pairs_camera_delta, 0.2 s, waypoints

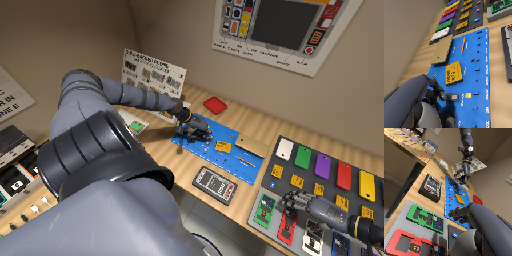R 361 294 567, -19 47 86, -70 -68 22, 96, tips 15 -12 123, 21 106 124, 4 106 125, -13 107 122, -28 104 102. L 34 46 813, 0 65 76, -100 5 -4, 19, tips 17 -23 107, 17 -71 108, 6 -43 74, -10 -40 66, -21 -39 59. Base. Head 51 51. Camera 715, 0 -63 -78

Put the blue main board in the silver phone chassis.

R: position x=+0 y=+0 z=+0 thumb thumb_x=+0 thumb_y=+0 thumb_z=+0 | L: position x=-19 y=-27 z=+22 rotation rx=+0.8 ry=+5.8 rz=+6.7 grip=+1 thumb thumb_x=+0 thumb_y=+0 thumb_z=+0 index index_x=+0 index_y=+0 index_z=+0 middle middle_x=+0 middle_y=+0 middle_z=+0 ring ring_x=+0 ring_y=+0 ring_z=+0 little little_x=+0 little_y=+0 little_z=+0 | base forward=+0 left=+0 turn_left=+0.0 | head pan=-0.1 tilt=+0.0
